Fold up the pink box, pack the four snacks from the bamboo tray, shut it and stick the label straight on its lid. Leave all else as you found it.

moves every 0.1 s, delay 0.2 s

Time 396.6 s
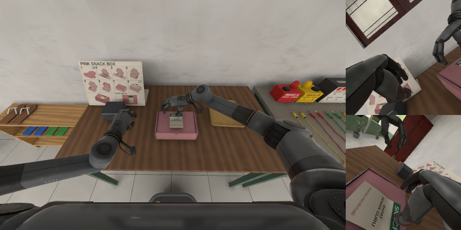C551 R500636358467595503406467511060t512508623i527584625m506585625r484585621e593586291 L454620332506577564493564424020t516472624i525435625m506435624r486435621e377565244 E500552

Rt500492500 L500503505
Rt501493500
Rt502493500
Rt502493500
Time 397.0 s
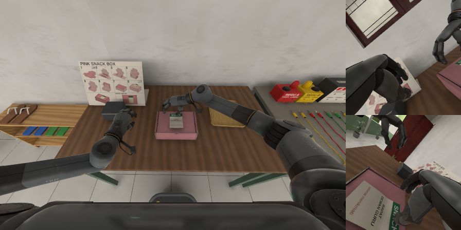C551 R500636359468595504406467510060t512508623i527584625m506585625r484585621e593586292 L454620333506577564493564424020t516472624i525435625m506435624r486435621e377565244 E500552

Rt503493500
R500501502500500500500t503493500
R500500501500500501500t504493500
R501499500500500503500
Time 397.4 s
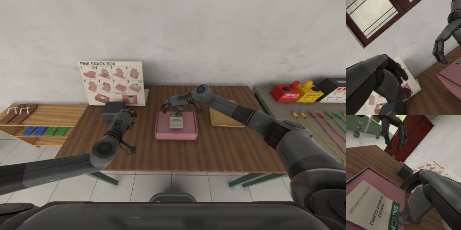C552 R500636358469595504406469510061t514507623i527584625m506585625r484585621e593586292 L454620333506577564493564424020t516472624i525435625m506435624r486435621e377565244 E500552

R510500495t502501501
R519501493t502503501
R517506495t501503500
R508512499t500502500
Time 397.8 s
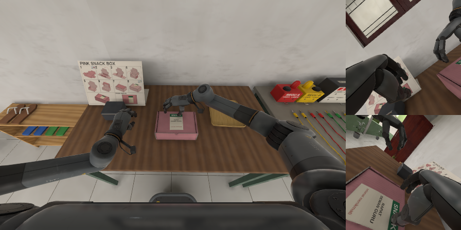C552 R504636357467594504406467510063t517506624i527584625m506585625r484585621e597586289 L454620333506577564493564423020t516472624i525435625m506435624r486435621e377565243 E500552

R502513500
hold
R499512500
Rt500495500
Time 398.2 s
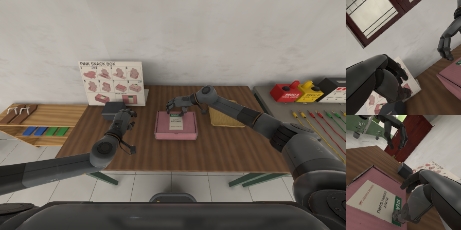C552 R506636357467594504406467510057t517511624i527584625m506585625r484585621e597586289 L454620333506577564493564424020t516472624i525435625m506435624r486435621e377565244 E500552

R500506500t499495500
R499500499t499494500
R494498492t499493500
R490499484
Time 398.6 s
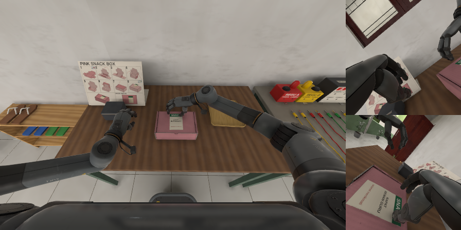C552 R506636357468595504406467510057t517511624i527584625m506585625r484585621e597586288 L454621333506577564493564423020t516472624i525435625m506435624r486435621e377565243 E500552

R492505485t500497500
R496511492
R498513498t502500500
hold
